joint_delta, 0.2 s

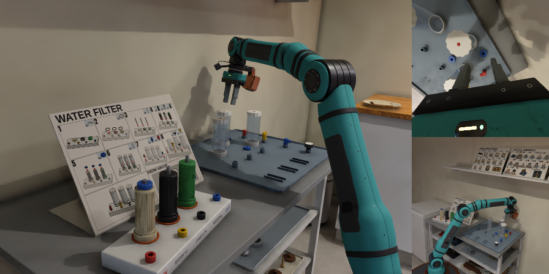R joints 32 24 64 10 94 82, 784 -406 182, 6 17 -98, 92 -39 -1, 45. Camera 10 891 461, 54 -79 -28, -82 -57 4

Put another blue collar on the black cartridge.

R504501562499433502500
